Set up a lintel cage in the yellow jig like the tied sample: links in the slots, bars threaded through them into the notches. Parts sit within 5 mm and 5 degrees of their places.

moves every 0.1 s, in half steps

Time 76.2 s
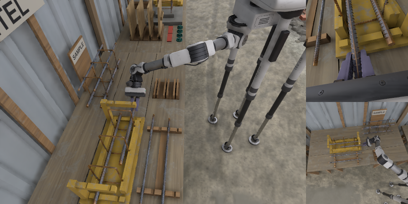C549 R455715424490561422401500513017e539639448

R506500492
R513504486496502501500
R515512486
R510514491498500500500
R503518497
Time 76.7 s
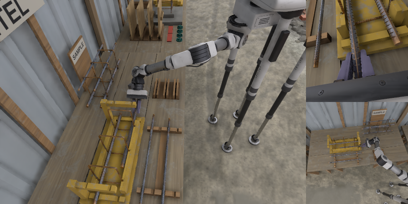C549 R457718422489562423401500514017e541640446

R501516498498500500500
hold
R501500498502500500514
hold
hold
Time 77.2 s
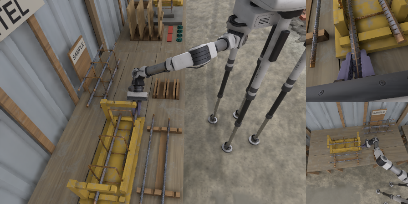C549 R457720421490565425401500513017e541642445

hold
hold
hold
hold
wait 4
R500502500
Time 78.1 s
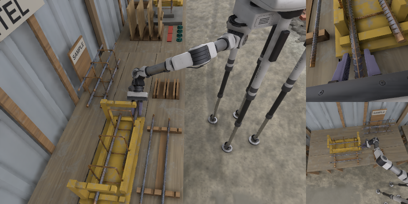C549 R457720422490564424401500514031e541642445

hold
R500502500
hold
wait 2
R501498514
R503498530
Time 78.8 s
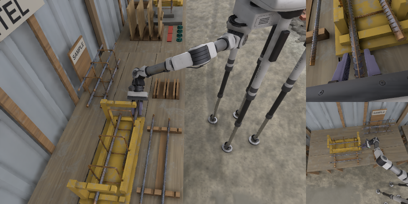C549 R457721422490564424401500513031e541642446

R505496552
R507496570
R510494588
R513496594
R512496590
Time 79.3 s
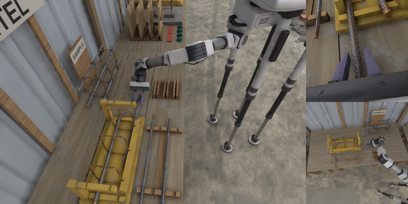C549 R460719443489564424401500514031e538640450

R510496582
R507496562
R506498542
R503500520
hold
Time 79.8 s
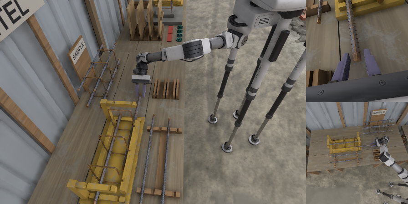C549 R462719455490564424401500514031e534639455

hold
R500500498500500500470
hold
hold
R500500500
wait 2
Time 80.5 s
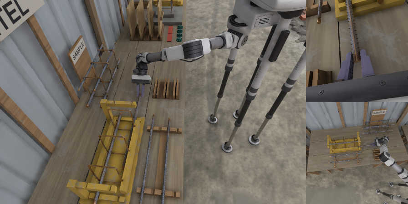C549 R462719455490564424401500514016e534639455

R500500498
R499500486
R496500468
R494500444
R493500430
R492500428
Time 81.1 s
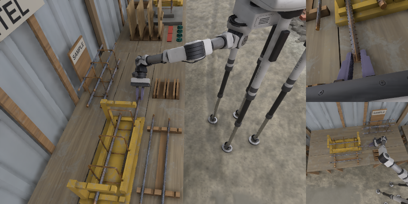C549 R461719449489565424401500514017e537639451

R491498432498498500500
R492498436
R493498440e510498489
R495498446
R495498448
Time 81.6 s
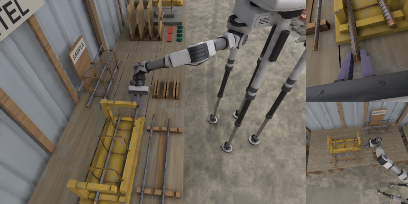C549 R458719431490565424401500514016e540640447

R494498452
R495498454
R495496454
R496496458
R496496466
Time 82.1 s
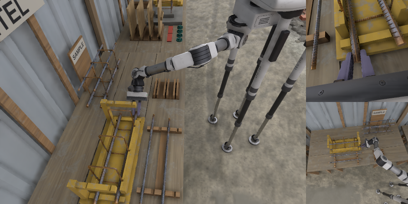C549 R457719420490565425401500513017e542641445

R498496474
hold
R500496494
hold
hold
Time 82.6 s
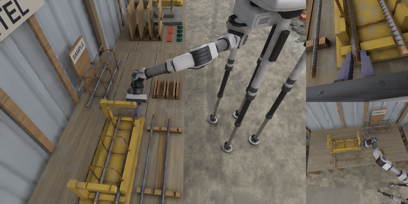C549 R456719416490565425401500513016e542642444

R500498500498500500514
hold
hold
hold
hold
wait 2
